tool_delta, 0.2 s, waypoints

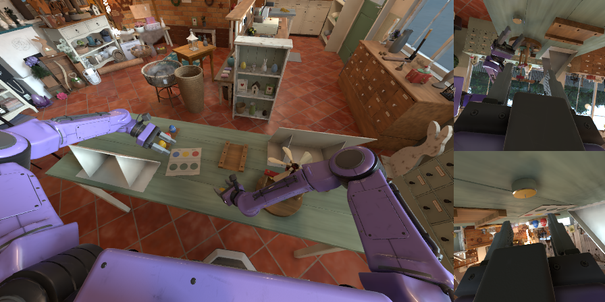R -24 681 324, -51 59 63, -78 0 -63, 58. L -253 513 431, 79 59 -16, 20 0 98, 52. Base. Camera 1531, 0 78 62, 100 0 0

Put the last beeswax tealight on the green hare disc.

R535502523500500500500 L500500500500499499500 B500500500
